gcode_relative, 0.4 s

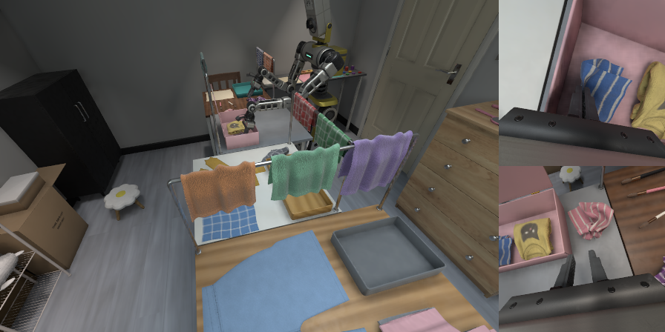R 512 -165 960, 57 0 -82, -1 -100 0, 26. L 630 235 838, 27 2 -96, 9 -100 0, 2. Base. Camera 813 1452 1583, -12 -76 -64, -98 21 -6

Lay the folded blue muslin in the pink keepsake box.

T2 G91 G1 X-0.2 Y0.4 Z-2.9 A1.0 B0.4 C0.4 S3.1
